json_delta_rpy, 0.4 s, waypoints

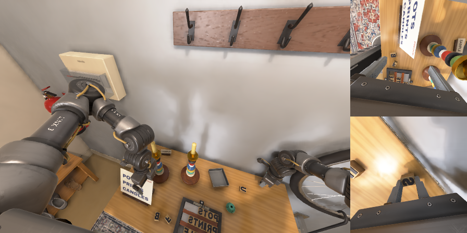R 537 -475 26, 0 0 -100, 78 -63 0, 33. L 353 165 231, 0 0 -100, 97 -25 0, 110. Base. Camera 155 -17 826, 74 16 -66, 19 -98 -2

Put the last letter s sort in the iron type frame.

{"right": {"position": {"x": -14.2, "y": 26.4, "z": 28.9}, "rotation": {"roll": -0.2, "pitch": 0.3, "yaw": 10.4}, "grip": 0.00}, "left": {"position": {"x": -0.1, "y": 0.2, "z": -0.1}, "rotation": {"roll": -0.3, "pitch": 0.3, "yaw": 0.4}}}
